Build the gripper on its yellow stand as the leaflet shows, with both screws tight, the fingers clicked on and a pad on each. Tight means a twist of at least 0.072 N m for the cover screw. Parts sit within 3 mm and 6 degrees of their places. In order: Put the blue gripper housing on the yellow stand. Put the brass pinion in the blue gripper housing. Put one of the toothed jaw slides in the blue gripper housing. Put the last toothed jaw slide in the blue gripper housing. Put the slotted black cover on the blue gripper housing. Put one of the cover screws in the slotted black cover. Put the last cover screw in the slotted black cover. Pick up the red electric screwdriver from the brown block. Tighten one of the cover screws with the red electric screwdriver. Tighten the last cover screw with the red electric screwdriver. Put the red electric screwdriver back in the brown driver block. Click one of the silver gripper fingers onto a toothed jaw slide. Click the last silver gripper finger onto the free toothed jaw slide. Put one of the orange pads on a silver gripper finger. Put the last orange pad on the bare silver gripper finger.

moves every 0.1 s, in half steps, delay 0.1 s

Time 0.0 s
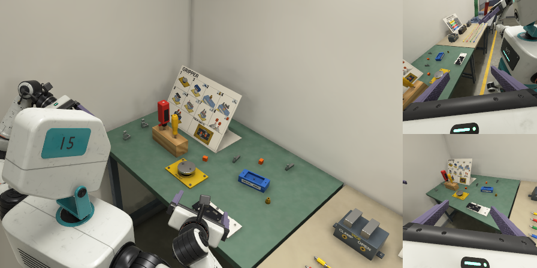C536 R511690425513547587591530471128e543720348 L414691502579550465460499408128e321717503

hold
R500496500 L500496500
R500486500e500486500 L500486500e500486500
R500474500e500474500 L500474500e498472498
R500462500e500462500 L500462500e500462500
R500454500e500452500 L500452500e505458505
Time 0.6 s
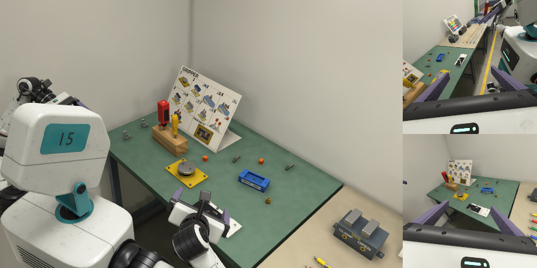C536 R511686425513547587591530471128e543716348 L414686502579550465460499408128e321714503

R500456500e500454498 L500456500e508460503
R500458500e500458500 L500458500e504462503
R500458500e500460500 L500460500e500460500
R500460500e500460500 L500460500e498458498
R500460500e500462500 L500460500e498460498
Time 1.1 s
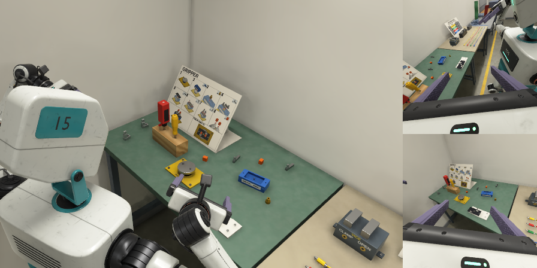C536 R511673425513547587591530471128e543704348 L414674502579550465460499408128e323703504

R500458500e500458500 L500458500e500458500
R500462500e500462500 L500462500e498460500
R500466500e500466500 L500466500e500466500
R500468500e500468500 L500468500e500470500
R500470500e500472500 L500472500e498470500
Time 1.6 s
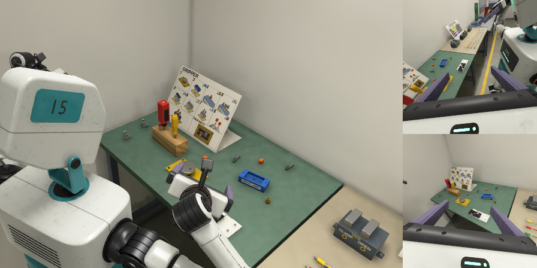C536 R511663425513547587591530471128e543693348 L414663502579550465460499408128e322692504

R500472500e500472500 L500472500e500470498
R500464500e500464500 L500464500e502466500
R500464500e500464500 L500464500e498462498
R500472500e500474502 L500472500e491464492
R500486500 L500486500e489478492
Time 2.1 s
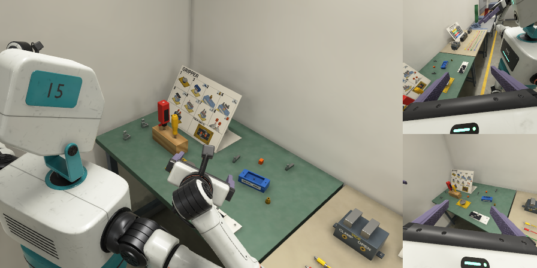C536 R511654425513547587591530471128e543684348 L414655502579550465460499408128e322683504

Le496496497
hold
hold
hold
B501500500
B508500499
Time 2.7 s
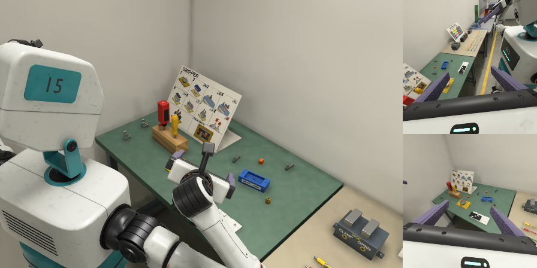C536 R511653425513547587591530471128e543682348 L414654502579550465460499408128e321680503

B520500497
B534500495
B546500494
B554500493
B559499492
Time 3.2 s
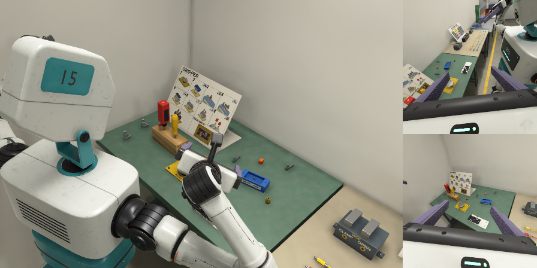C536 R518653436514547587591530470128e549682358 L421653514579550464459499409128e329680516

B560499492
B559500493
B554500493
B547500494
B536500495
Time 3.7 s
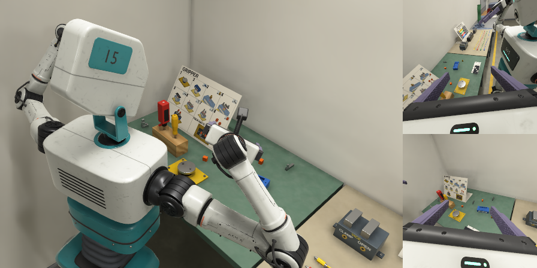C536 R535653462516547587590530467128e563682383 L441654542578550462456499410128e348680547

B524500496
B511500498
hold
hold
hold
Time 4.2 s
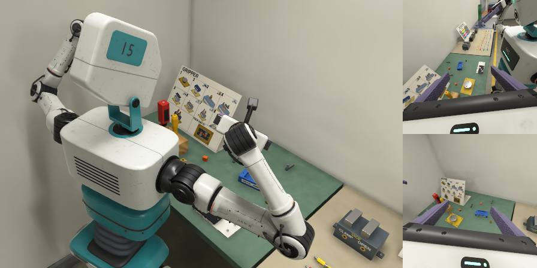C536 R541653470517547587589530466128e568682391 L448654552577550461455499411128e356680558

hold
hold
hold
R505516509498494500460
R511532520496488497460
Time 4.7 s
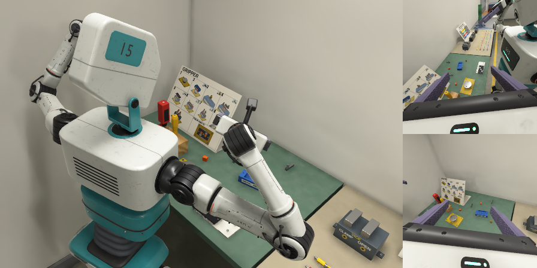C536 R541653470517547587589530466128e568682391 L448654552577550461455499410128e355680558

R517550531497480495460
R522566540495474495500
R525578547493470495464
R526584549493468493500
R528586549493468493500
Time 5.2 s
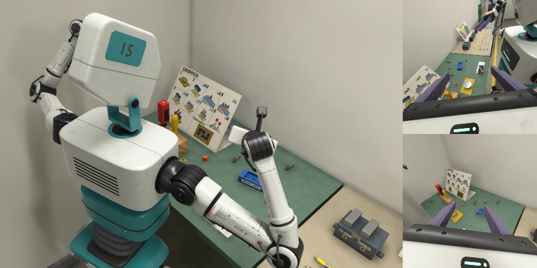C536 R546668479501551586596525484082e565701394 L448654552577550461455499411128e355680558

R530588550493468491500
R530588552495466491500e478534496
R530588552495466491500
R532588550496466489500
R532586550496466489500
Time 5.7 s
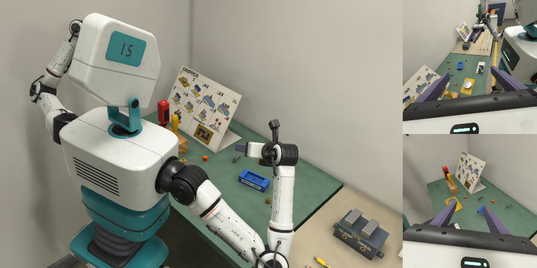C536 R553692494477556579597518516082e559713394 L448654552577550461455499410128e356680558

R532586550496466489500
R532588550496468489500
R533588548496468489500
R535588546496468489500e532484552
R539586547498468488500e524514577
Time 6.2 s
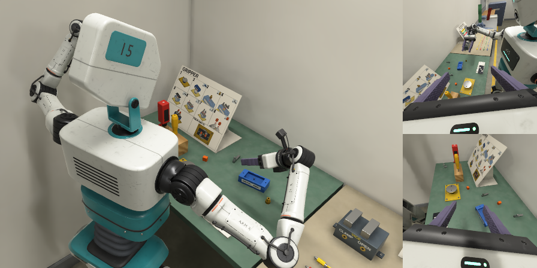C536 R561717507458562566588510547082e566707399 L448654552577550461455499410128e356680558

R538586549500466488500
R537588549498466488500
R535586548498468488500
R531576544500470490500
R526566537500474490500
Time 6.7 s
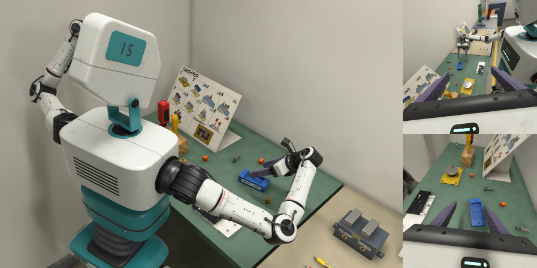C536 R571741520445568549568503573082e570713426 L448654552577550461455499410128e355680558

R522550526499482492500
R515532517499488494500
R509516508
hold
hold
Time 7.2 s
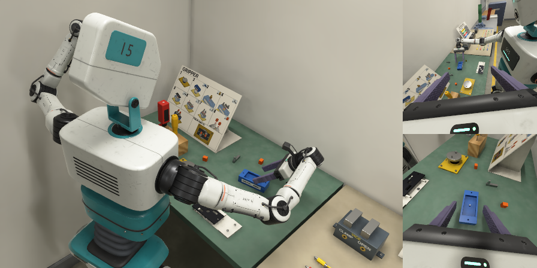C536 R575753527441571539555500584082e569713442 L448654552577550461455499410128e355680558

R502498500
R500502502
R495514505
R486526510
R481534515
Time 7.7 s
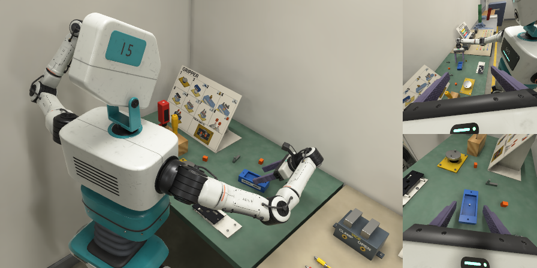C536 R575754527441571539555500583082e569713442 L448654552577550461455499411128e355680558

R479536515
R484530512
R487522508
R493514505
hold
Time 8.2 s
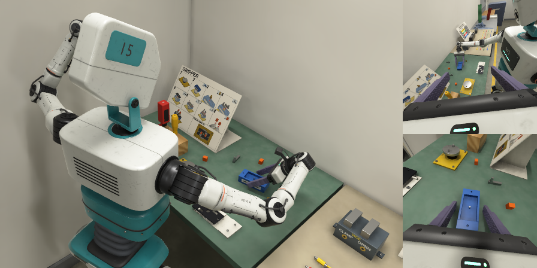C536 R570763531441571539555500583082e566717443 L448654552577550461455499411128e355680558

R500500500
R500498500500502500460
R500500500500502500460
R500500500500500500460
hold
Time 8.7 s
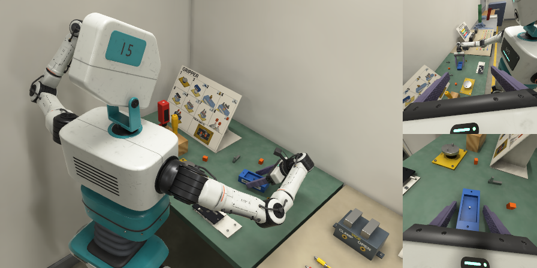C536 R570763531442571540556500583082e566717443 L448654552577550461455499411128e355680558

hold
R500500500500500500460
R500500500500500500490
R500500500500500500490
R500500500500500500490
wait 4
R500484500
R494470501
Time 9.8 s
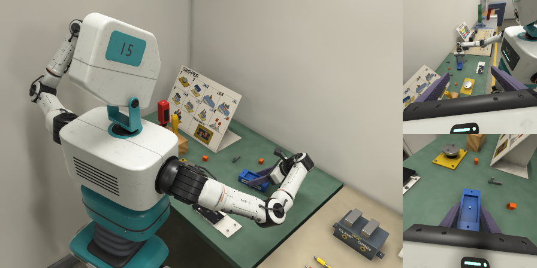C536 R570763531442571539556500583056e566717443 L448654552577550461455499411128e355680558

R470460511500504500500
R444462517500508500500
R423470522502510500500e488524476
R413474526502512500500
R406476527502512502500
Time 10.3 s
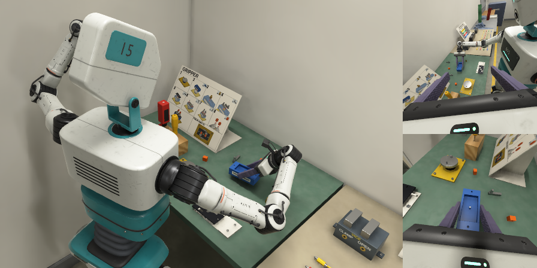C536 R556755535445572543561500579056e566719438 L448654552577550461455499411128e355680558

R406476527502512502500
R406478527502510502500
R408476527502510502500
R417478525502510502500
R430482519500510502500e483518519
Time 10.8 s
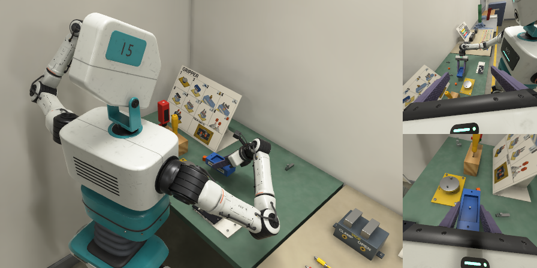C536 R531750543450572549570500571056e562724437 L448654552577550461455499411128e355680558

R449486514500506502500
R468490509502504500500
R485492504
R494496501
hold
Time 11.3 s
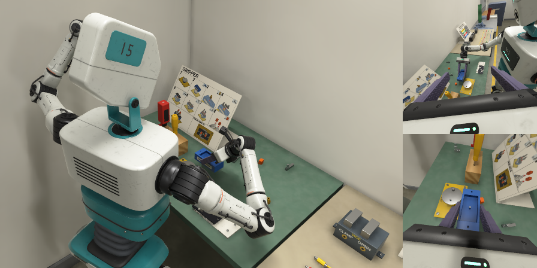C536 R521747545453571552574499568056e559727441 L448654552577550461455499411128e356680558

hold
R488496498
R472498497
R454498498
R443498499
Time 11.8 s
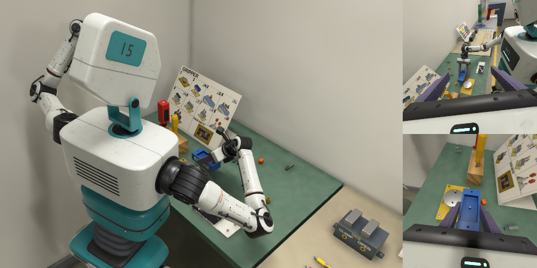C536 R517748545453571552574499568056e558728441 L448654552577550461455499411128e355680558

R438498498500500502500
R436498497
R440498496
R450500496
R470506497
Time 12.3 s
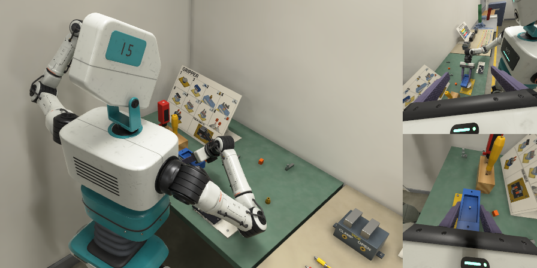C536 R500748545453571552574500568056e554732445 L448654552577550461455499411128e355680558

R486512500
R496508499
hold
hold
hold
hold
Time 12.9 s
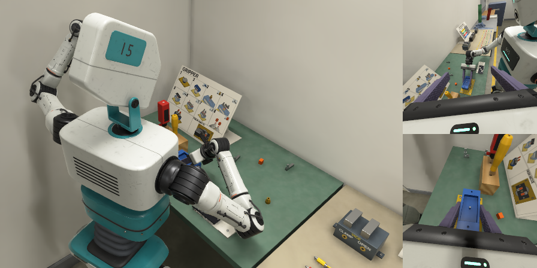C536 R497750545452571552574500568056e552733445 L448654552577550461455499411128e355680558

hold
R500500500
R500506500
R500508500500500500500
R500508500
R500508500
R500506500
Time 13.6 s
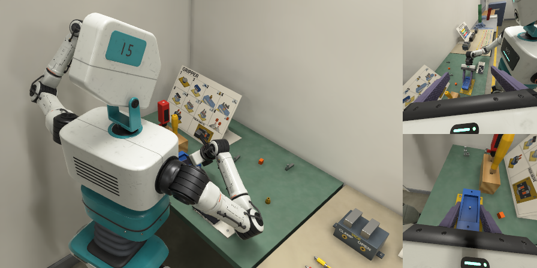C536 R497753545453572551574500568056e552734445 L448654552577550461455499411128e355680558

R500502500
R500500500
hold
hold
R500502500500500498514
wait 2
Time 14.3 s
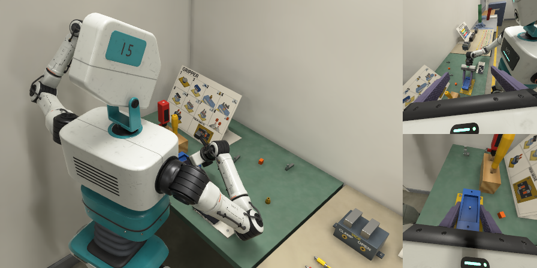C536 R497753545453571552574500568056e551734444 L448654552577550461455499411128e355680558

R500502500498500500500
hold
hold
R502492498
R505476495
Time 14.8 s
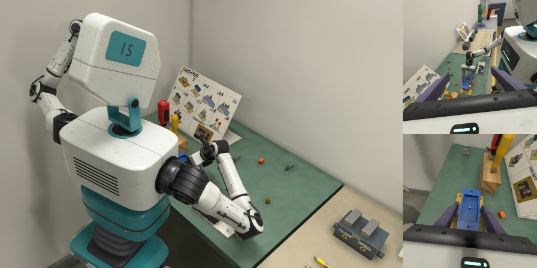C536 R497753545453572551574500568070e551734445 L448654552577550461455499411128e355680558

R512458488
R524446480
R545456471e524482478
R573484461500498500500
R589506454
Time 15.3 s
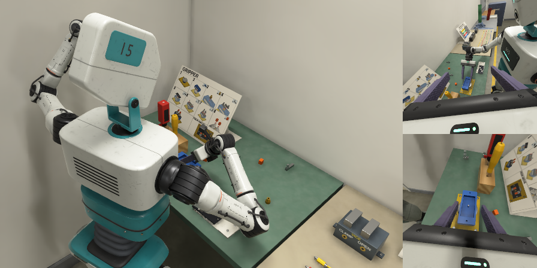C536 R503743541453572552574500568070e556730443 L448654552577550461455499411128e355680558

R595510453500498500500
R593510453498496500500
R593512453
R595512453500498500462e512474441
R595512451500498500500e509476449
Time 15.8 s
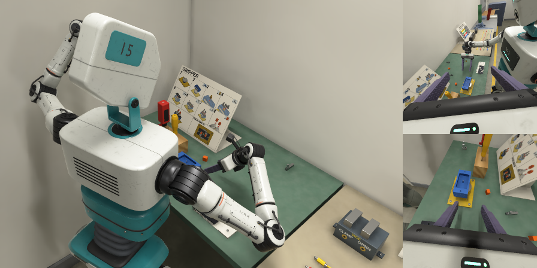C536 R528745528452572550572500569070e564722423 L448654552577550461455499411128e355680558

R593512453498498500500
R593510453498498498500
R595510453498498498500
R595512451498496500500
R593512453
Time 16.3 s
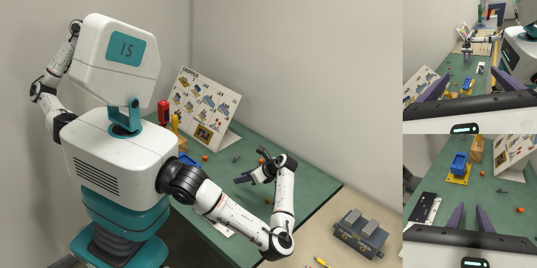C536 R555748514451572549570500571032e566715411 L448654552577550461455499411128e356680558

R593512453500498498500
R588510456498498498500
R578508460
R562508470
R544506479500498498500
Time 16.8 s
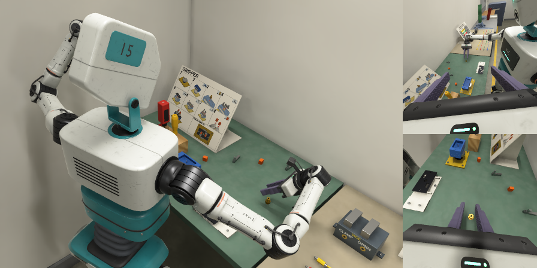C536 R579751502450572547569500573032e568710410 L448654552577550461455499410128e356680558

R527504486
hold
hold
hold
R495514507498500500500
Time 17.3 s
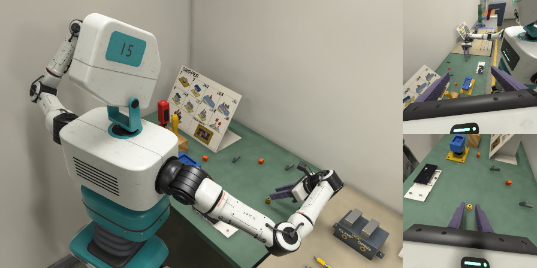C536 R586751498450572547568499573032e569709411 L448654552577550461455499411128e356680558

R488530514
R483538519
R483538519
R485532516
R488524512e490518509
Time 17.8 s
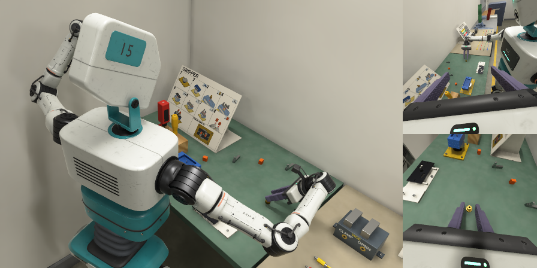C536 R583759502450573546568500573032e568712413 L448654552577550461455499411128e356680558

R493514505
hold
hold
R500498500500500500468
hold
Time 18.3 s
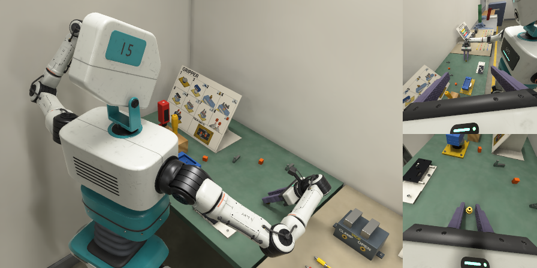C536 R581762504450573547568500573032e567715414 L448654552577550461455499411128e355680558

hold
hold
hold
hold
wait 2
R500484502
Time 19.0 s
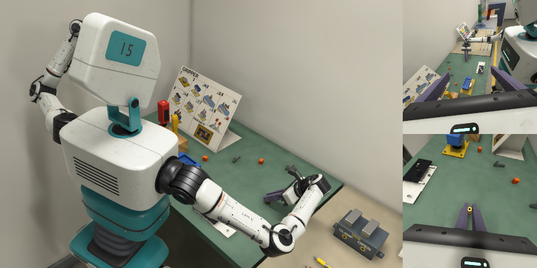C536 R581762504450573547568500573012e567715414 L448654552577550461455499411128e355680558

R495466503
R473458514500502500500
R447456528
R429458539
R419460545500502502500
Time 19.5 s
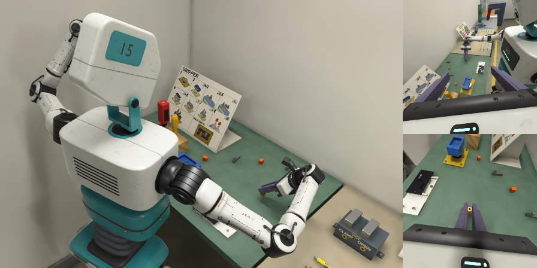C536 R573752508451573547569500573012e567713413 L448654552577550461455499411128e355680558

R413464546
R413468548502502500500
R411472548502502500500
R411474548502502502500e494524537
R409478550502502502500e490528547
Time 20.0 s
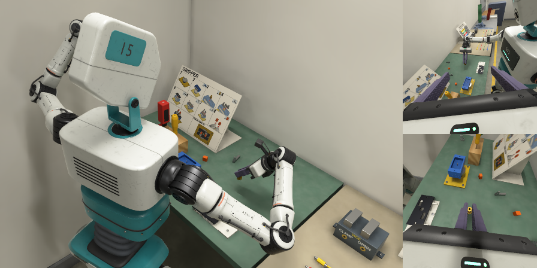C536 R549744521452573548570500571012e567715417 L448654552577550461455499411128e355680558

R409482550
R409484550500502500500
R409488550500504500500
R409492550
R411496548502502500500
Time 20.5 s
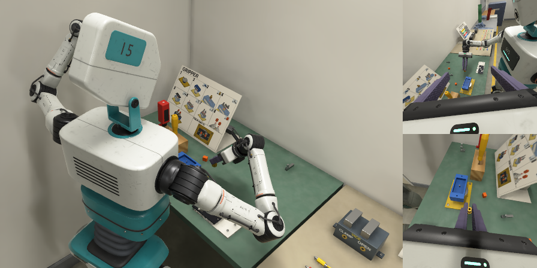C536 R523740535453573549572500569012e564721432 L448654552577550461455499411128e355680558

R420500543502502500500
R431502537
R449502528500502502500
R466502519e481514527
R485502508
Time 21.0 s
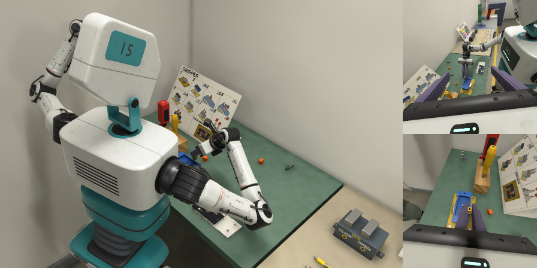C536 R505740545453573550573501568012e558726448 L448654552577550461455499411128e355680558

R496500501
hold
R500500500
R498500500
R490502498
R480504499502500498500
R472506497
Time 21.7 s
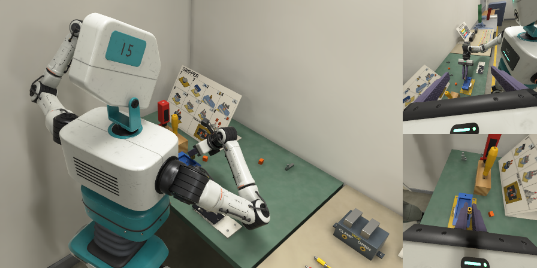C536 R503740545453573550573501568012e557727450 L448654552577550461455499411128e356680558

R468508497
R480510499500498500500
R492512499
R498510500
hold
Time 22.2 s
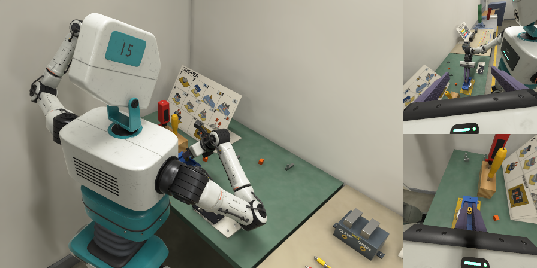C536 R497743545453573550573500569012e554729450 L448654552577550461455499411128e356680558

hold
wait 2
R502502500500502500500
R502506500
R500508500
R500510500
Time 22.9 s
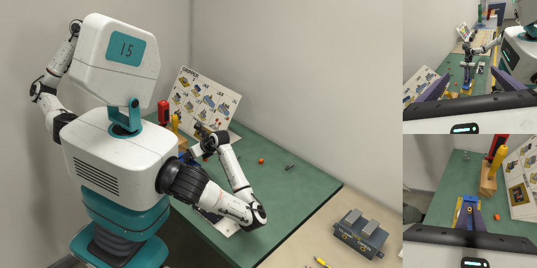C536 R497744545453573550573500568012e554730450 L448654552577550461455499411128e356680558

R500510500
R500508500
R500508500
R500506498
R500504498
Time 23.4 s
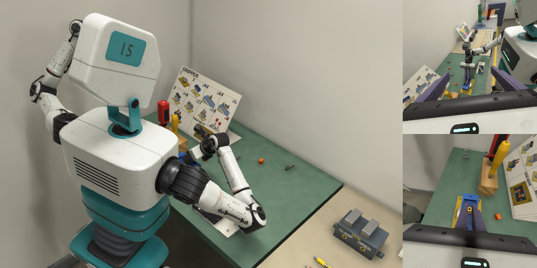C536 R497746545453573550573500568012e554731449 L448654552577550461455499411128e356680558

hold
R500502500498500500500
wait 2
R500502500500500500514
R500502500500500500506
hold
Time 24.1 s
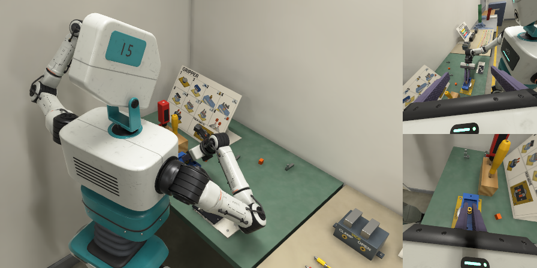C536 R497747545453573550573500568012e554731449 L448654552577550461455499411128e356680558

hold
hold
hold
hold
hold
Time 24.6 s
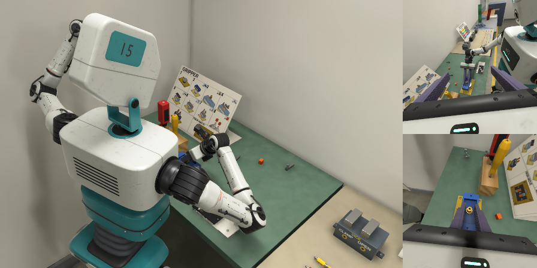C536 R497747545453573550573500568019e554731448 L448654552577550461455499411128e356680558

R502490498
R505476495
R519468497500498500500
R542470505498496498500
R564484515496494497500
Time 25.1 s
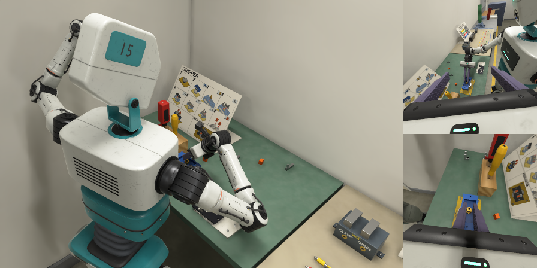C536 R499742544453573550573500568018e555729449 L448653552577550461455499411128e356680558

R583502524496492497500
R592516530496490497500
R594518532497490495500
R592518532497490495509
R592520532497492495500
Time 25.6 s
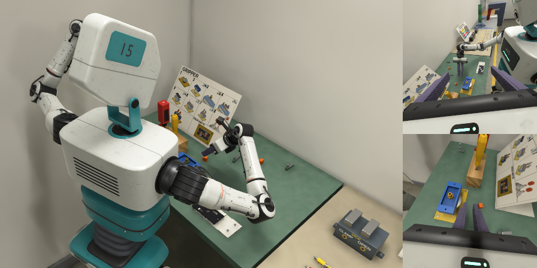C536 R521743551451576544567500574018e561721453 L448654552577550461455499410128e356680558

R594520532499492496500e500476536
R594520530499492496500
R586518529497492495500
R579516525497492493500
R561512520
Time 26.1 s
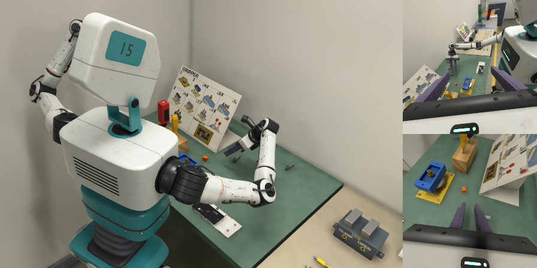C536 R546748559450578537560501580027e561713464 L448654552577550461455499410128e355680558

R544510515499498496500
R527506509499498496500
R512502504
hold
hold
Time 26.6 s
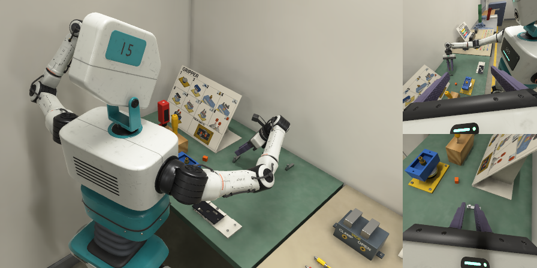C536 R557750563450580534557500582027e560706471 L448654552577550461455499410128e355680558

hold
R493516505
R486532510500502500500
R484538513
R484538513500502500500
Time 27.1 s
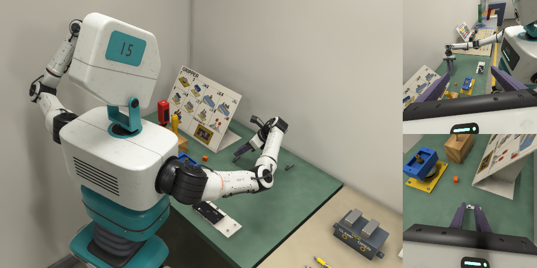C536 R555753564451580534558500582027e560707471 L448654552577550461455499411128e355680558

R486532512
R488526508
R493514505
hold
hold
